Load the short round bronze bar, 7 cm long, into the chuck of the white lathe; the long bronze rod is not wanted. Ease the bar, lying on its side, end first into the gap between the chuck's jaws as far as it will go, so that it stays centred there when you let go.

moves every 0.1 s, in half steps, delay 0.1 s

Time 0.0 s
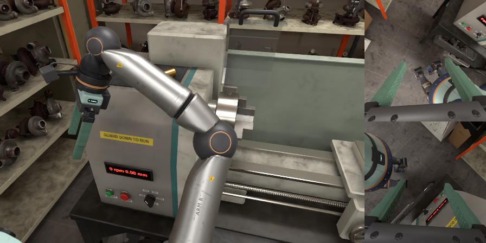C535 R439592364459590484457497590080e517580352 L353592316516590540590470531080e342586238

hold
R502498504500504500500
R507496512502512501500
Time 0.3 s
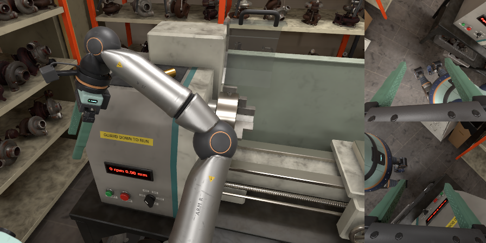C535 R439592365459590484458497591080e517580352 L353592316516590540590470531080e342586238

R513494521501520503500
R515492527501528503500
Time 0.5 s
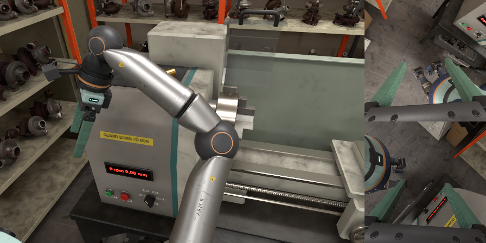C535 R441592367457590488465496594080e519580351 L353592316516590540590470531080e342586238

R518490531501532503500
R518488534503534502500
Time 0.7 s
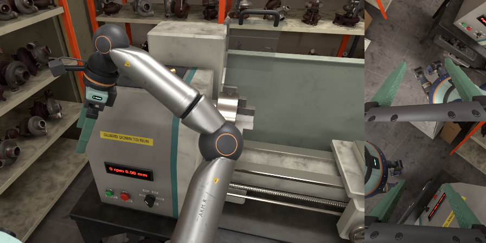C535 R442590370455589493477496597080e521581350 L353592316516590540590470531080e342586238

R520490535503536502500e515504496
R520490535502536504500e516506498
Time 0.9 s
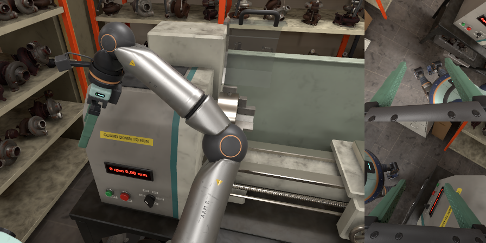C535 R445589374454589501491494599080e523581349 L353592316516590540590470531080e342586238

R520490535501536503500e513504499
R520488535501536503500e509504501
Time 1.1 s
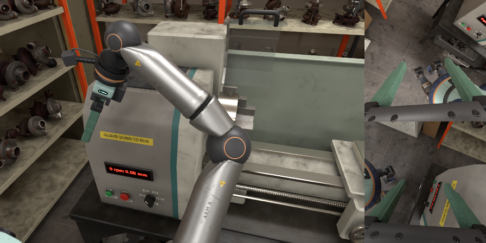C535 R447588378453588507505494600080e524581349 L353592316516590540590470531080e342586238

R521488536503536502500e508504498
R521490536503536502500e507504497
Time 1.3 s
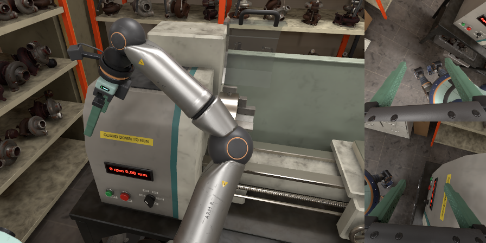C535 R449587381453588513515494599080e525582349 L353592316516590540590470531080e341586238

R523490535502536504500e504504501
R523488535502534504500e503502499
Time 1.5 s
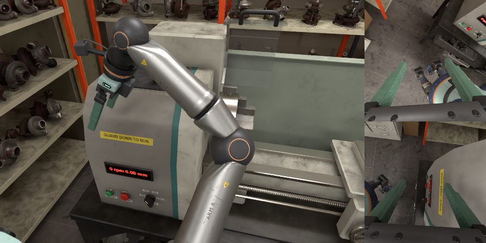C535 R451586385455587520529493596080e525582349 L353592316516590540590470531080e341586238

R521490536503534502500
R523490535502536501500
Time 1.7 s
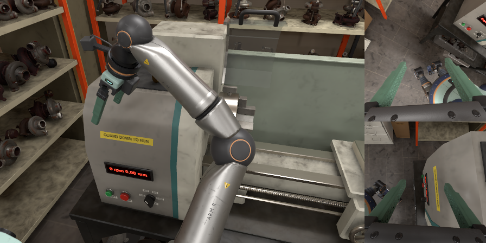C535 R454585389457586526541493591080e526582349 L353592316516590540590470531080e342586238

R523488535501536503500
R524488536502536504500
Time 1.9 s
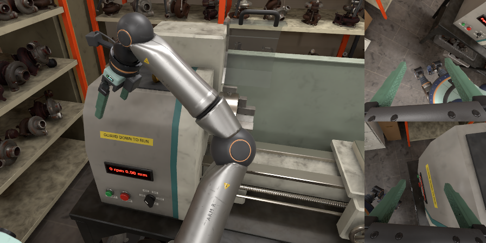C535 R457583394461586534557493582080e525581348 L353592316516590540590470531080e342586238

R524488536503536502500e496496499
R525486534503536502500e492496502
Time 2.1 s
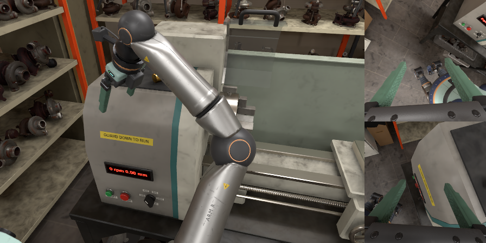C535 R460582398465585540567493574080e525581348 L353592316516590540590470531080e342586238

R525486534502536504500
R525488534502536504500
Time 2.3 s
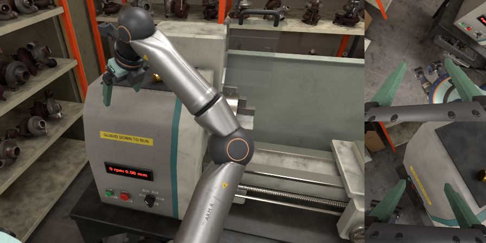C535 R462580402470584545577494564080e524580348 L353592316516590540590470531080e342586238

R525486534502536501500
R525486534502536501500
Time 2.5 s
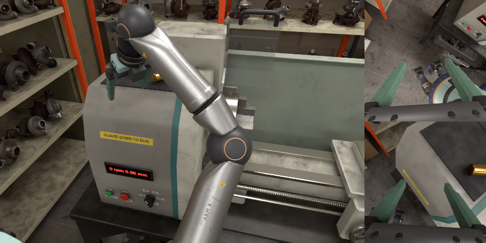C535 R465579405476584549585494552080e522579347 L353592316516590540590470531080e342586238

R524488533503536502500
R526490532503536502500
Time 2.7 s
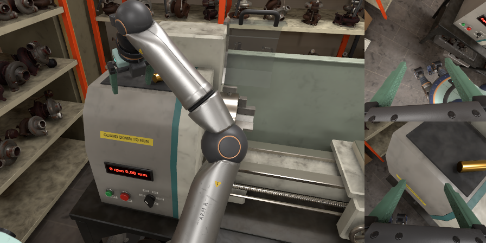C535 R467578408480583552590495543080e521578347 L353592316516590540590470531080e342586238

R526488532502536504500
R525490531502536504500
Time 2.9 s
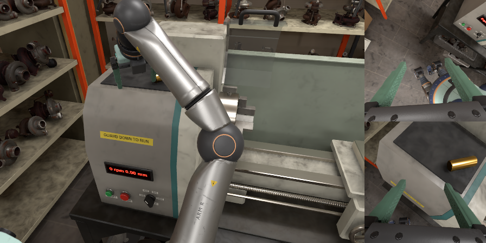C535 R471576412488582555596496527080e518577347 L353592316516590540590470531080e342586238

R524492533502536501500
R525492531502536501500
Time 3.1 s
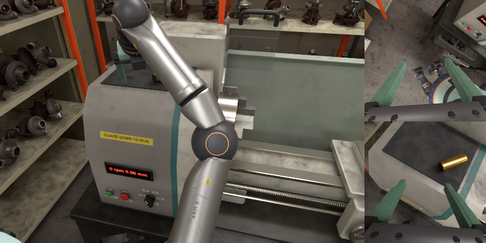C535 R474575416495582557599497513080e514576347 L353592316516590540590470531080e342586238

R523494530503536502500
R523498530503536502500
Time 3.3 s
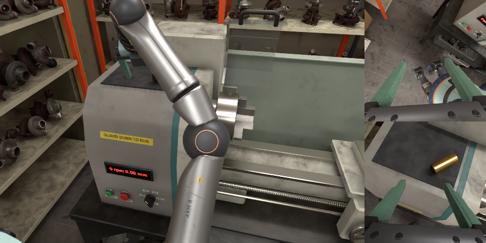C535 R476575418501582557600497503080e512575347 L353592316516590540590470531080e342586238

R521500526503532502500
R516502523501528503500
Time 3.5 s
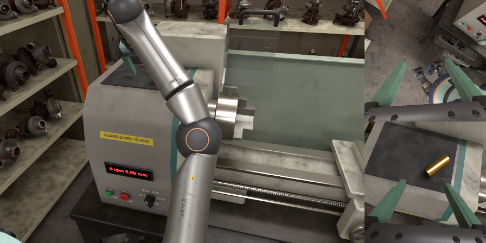C535 R479575422509581558599499486080e507575348 L353592316516590540590470531080e342586238

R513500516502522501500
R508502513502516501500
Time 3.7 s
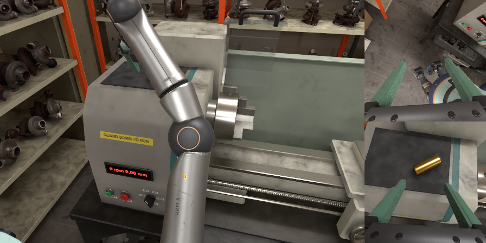C535 R480575424513581557597500477080e504575349 L353592316516590540590470531080e342586238

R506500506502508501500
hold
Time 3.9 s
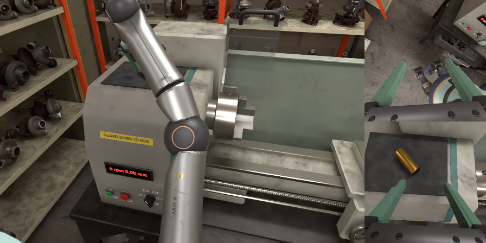C535 R481575425515581557597500474080e503575349 L353592316516590540590470531080e342586238

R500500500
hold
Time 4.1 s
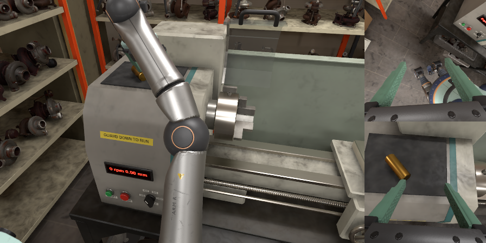C535 R481575425515581557597500474080e503575349 L353592316516590540590470531080e342586238

hold
R496500502500496500500
R491500503500486500500
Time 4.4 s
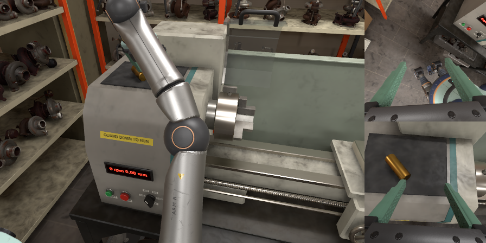C535 R481575425514581557597500475080e503575349 L353592316516590540590470531080e342586238

R482498505500476500500
R478496504500470500500
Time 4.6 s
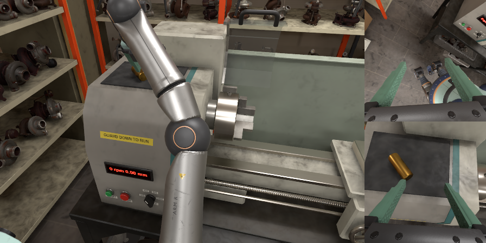C535 R479575426509581558599500484080e504575349 L353592316516590540590470531080e342586238

R472498505500468500500
R468500508500466500493
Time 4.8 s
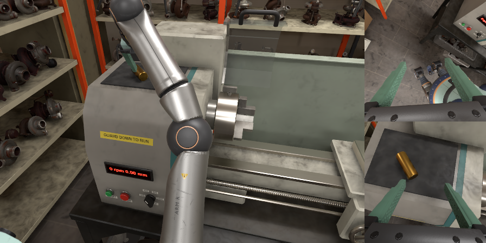C535 R476574426502581559600500496080e505576350 L353592316516590540590470531080e342586238

R469510513500472500500
R470524523500482500486
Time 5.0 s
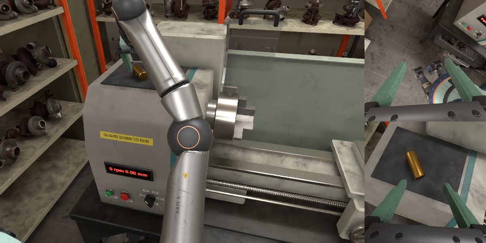C535 R472575428496581559600500508073e505577351 L353592316516590540590470531080e342586238

R477534530500490500500
R488540533500496500491
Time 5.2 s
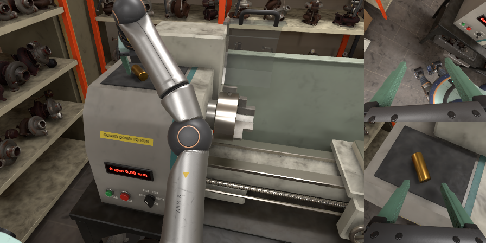C535 R470578430494581558599500511062e505577352 L353592316516590540590470531080e342586238

R498534525
R500524517
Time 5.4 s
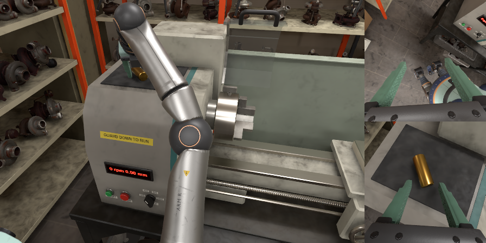C535 R469583434493581558599500512055e506580355 L353592316516590540590470531080e342586238

R498514511
hold
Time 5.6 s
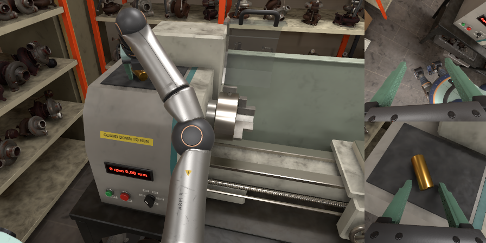C535 R469585435493581558599500512055e506581356 L353592316516590540590470531080e342586238

hold
hold
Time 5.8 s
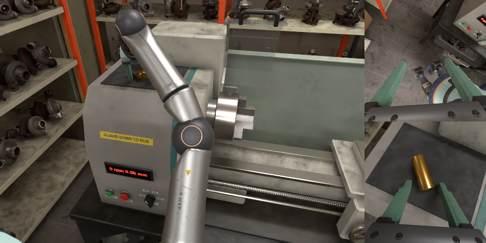C535 R469585435493581558599500512055e507581356 L353592316516590540590470531080e342586238

R503498499500500500494
R503498499500500500460
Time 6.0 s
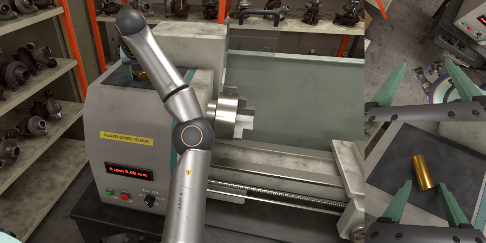C535 R469585435493581558599500512054e507581356 L353592316516590540590470531080e342586238

R503498499500500500460
R500498500500500500460
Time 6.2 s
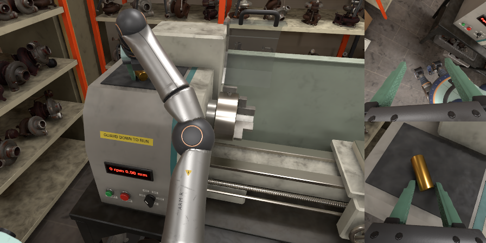C535 R469584435493581558599500512037e507581356 L353592316516590540590470531080e342586238

hold
hold
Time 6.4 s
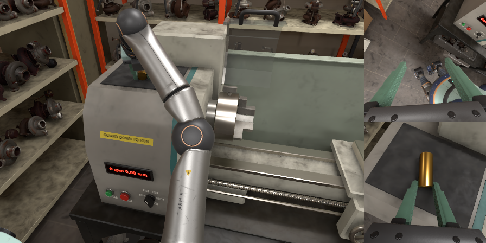C535 R469584436493581558599500512030e506581356 L353592316516590540590470531080e342586238

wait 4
R501498498
hold
hold
R501482491
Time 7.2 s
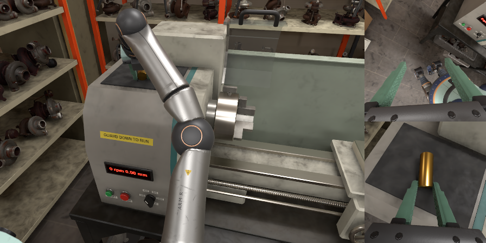C535 R469584435493581558599500512030e506581356 L353592316516590540590470531080e342586238

R502464482
R502454472
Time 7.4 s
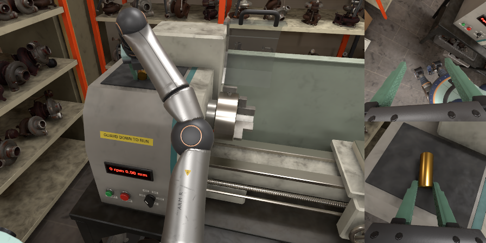C535 R470582434493581558599500512030e504579355 L353592316516590540590470531080e342586238

R504454466
R504470476
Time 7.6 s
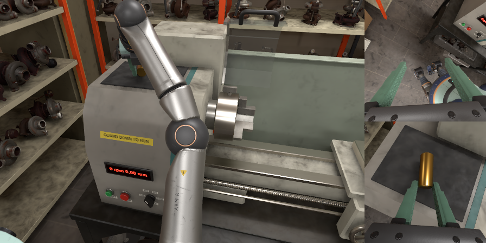C535 R470579432493581558599500512030e503579354 L353592316516590540590470531080e342586238

hold
hold
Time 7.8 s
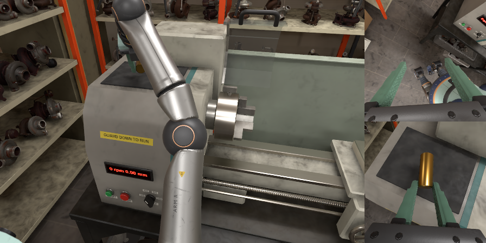C535 R470575429493581558599500512030e503577352 L353592316516590540590470531080e342586238

hold
R521492495505496496500e529496489
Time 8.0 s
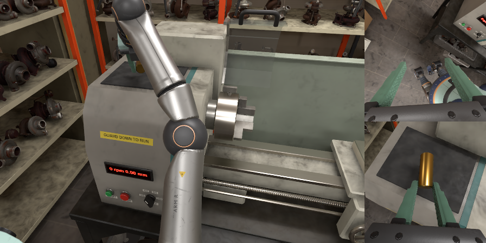C535 R470576429493581558599500512030e503577352 L353592316516590540590470531080e342586238

R543486486510490492500
R563482478514484490500e587508486
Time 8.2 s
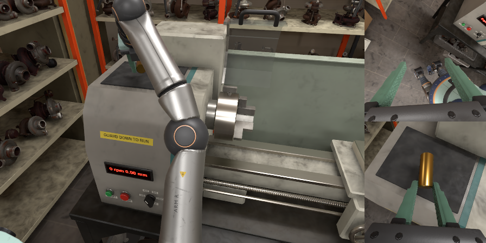C535 R473575428494580560599497514030e509577350 L353592316517590540590470531080e342586238

R574482473519480486500e598522487
R583486469520480485500e600534488
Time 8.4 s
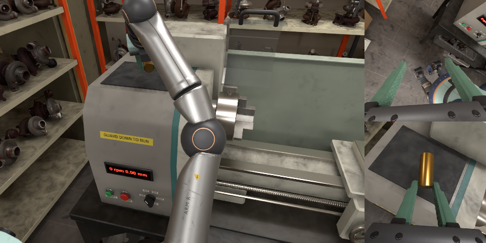C535 R481573426493577564598492520030e520579349 L353592316516590540590470531080e341586238

R588490466520478482500e597548493
R590494464520476482500e587560500
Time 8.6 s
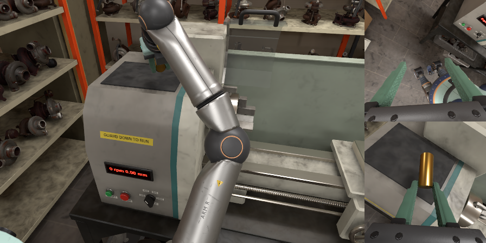C535 R490572422493572569595484527030e531584348 L353592316516590540590470531080e342586238

R592498463521478480500e579570505
R594502464521478480500e568576507
